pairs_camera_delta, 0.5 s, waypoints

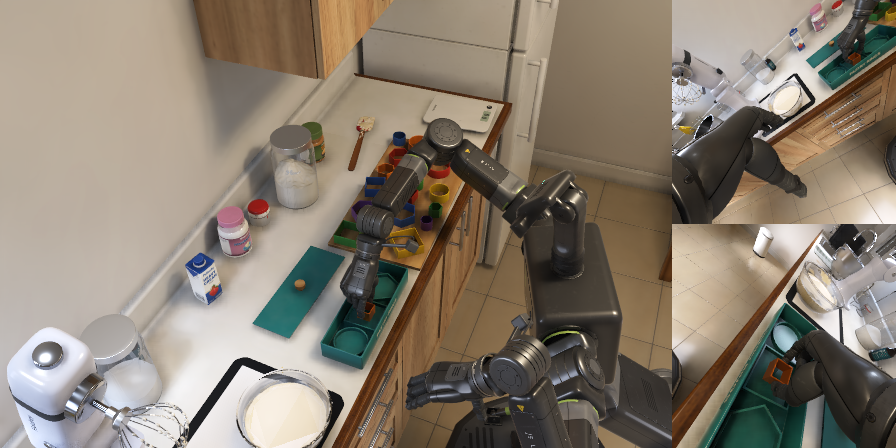R 73 206 1657, 6 72 69, -43 64 -64, 17, tips 16 25 124, 15 69 125, 6 45 62, -10 43 56, -22 41 51. L 197 313 1177, 6 72 69, 90 26 -35, 96, tips 15 12 123, 21 -106 124, 4 -106 125, -13 -107 122, -28 -104 102. Base. Camera 1331, -6 -72 -69

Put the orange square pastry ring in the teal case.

R: position x=+1 y=+2 z=+3 rotation rx=+0.0 ry=-0.1 rz=+0.0 grip=+3 thumb thumb_x=+0 thumb_y=-2 thumb_z=+0 index index_x=+0 index_y=+2 index_z=+0 middle middle_x=+0 middle_y=+0 middle_z=+0 ring ring_x=+0 ring_y=+0 ring_z=+0 little little_x=+0 little_y=+0 little_z=+0 | L: position x=+0 y=+0 z=+0 | base forward=+0 left=+0 turn_left=+0.0
